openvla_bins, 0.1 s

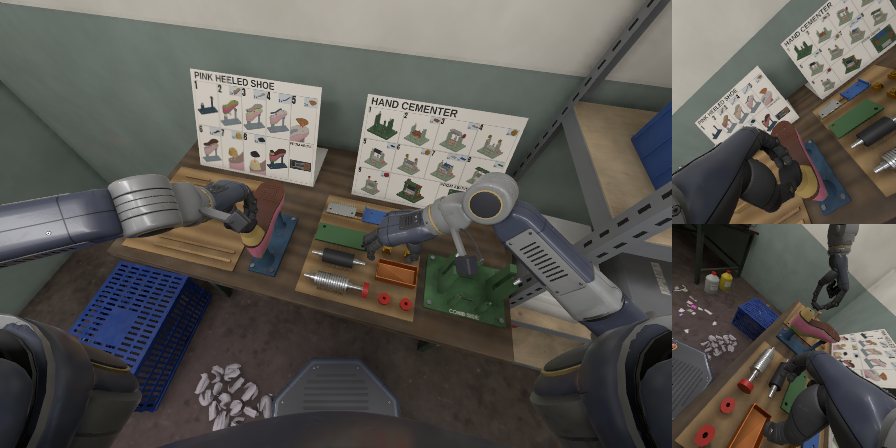R 119 69 583, 0 55 84, -98 -15 10, 65, tips 15 7 124, 24 86 125, 6 87 125, -10 40 66, -21 39 59. L -194 -7 573, 1 51 86, -26 83 -49, 21, tips 15 -30 123, 23 -64 125, 7 -67 125, -10 -43 56, -22 -41 51. Base. Head 0 57. Camera 697, 0 -54 -84

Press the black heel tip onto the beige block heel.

128 128 128 128 128 128 174 128 128 128 128 128 128 128 128 128 128 128 128 128 128 128 128 128 128 128 128 128 17 128 128 128 128 128 128 128 128 128 128 128 128 128 128 128 128 128 128 128 128
